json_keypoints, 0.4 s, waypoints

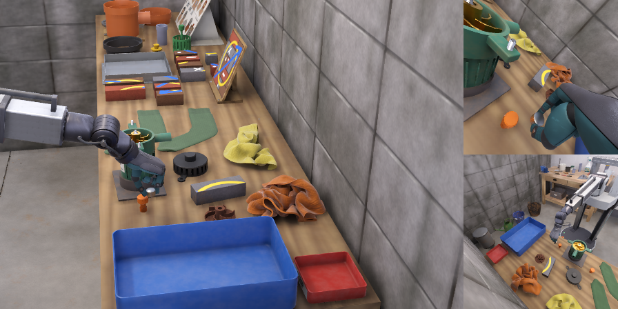R 722 135 84, 0 -1 -100, 91 41 -1, 2, tips 15 31 121, 15 65 122, 7 32 74, -8 28 67, -17 30 58. Base. Camera 981 -1387 990, -2 89 -46, 100 3 1
{"arm": {"points": [722.6, 135.5, 204.5, 712.2, 130.2, 84.5, 732.3, 139.3, 84.4], "thumb": [15.3, 31.4, 121.4], "index": [15.4, 64.7, 122.2], "middle": [7.0, 32.1, 74.1], "ring": [-7.7, 27.8, 66.7], "little": [-16.8, 30.2, 58.2]}, "base": [0.0, 0.0, 0.000]}

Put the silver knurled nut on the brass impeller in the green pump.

{"arm": {"points": [711.7, 165.9, 256.9, 703.5, 159.7, 136.9, 718.6, 172.9, 136.9], "thumb": [17.2, 48.9, 115.3], "index": [18.2, 48.5, 117.6], "middle": [7.0, 32.4, 70.3], "ring": [-7.8, 28.7, 63.6], "little": [-16.7, 31.1, 57.1]}, "base": [0.0, -0.1, 0.000]}
